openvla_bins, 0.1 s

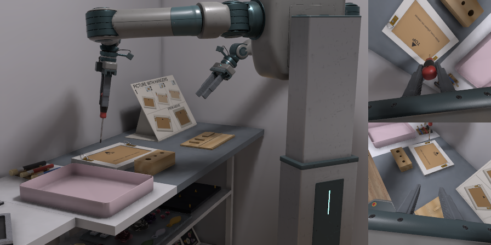R 79 -123 2157, -64 75 -13, -41 -19 89, 50. L -317 -78 1944, -13 98 17, 36 21 -91, 33. Base. Camera 580, 0 -98 -21

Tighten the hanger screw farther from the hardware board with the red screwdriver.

128 128 128 128 128 128 100 117 134 123 133 99 117 1 128 128 128
